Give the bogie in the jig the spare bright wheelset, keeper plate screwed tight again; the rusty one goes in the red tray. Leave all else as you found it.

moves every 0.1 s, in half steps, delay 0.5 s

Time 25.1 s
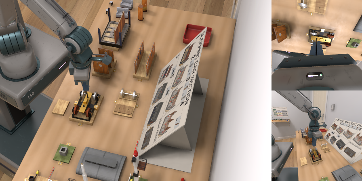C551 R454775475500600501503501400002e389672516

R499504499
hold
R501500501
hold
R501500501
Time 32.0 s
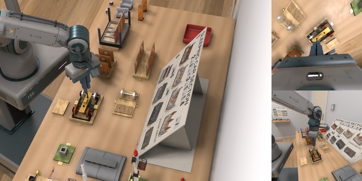C551 R454774475501600501411501454002e370686478

R500500500500618500500
R500500500500618500500
R500500500500618500500e519490538
R499500501500618500500
R499500501500618500500
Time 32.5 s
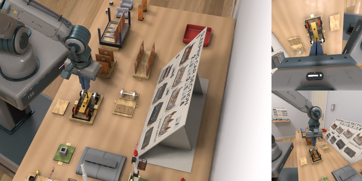C551 R454774475501600500420501560002e378675499

R500498500500618500500
R500498500500620500500
R500500500500620500500
R500500500500618500500
R500500500500618500500
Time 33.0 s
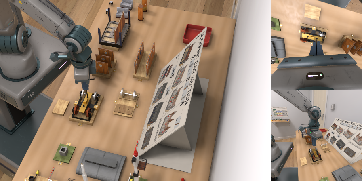C551 R454774475501600500519500598002e384672510

R500500500500618500500e501498501
R501500501500618500500
R500500500500620500500
R500500500500620500500
R501500499499618499500
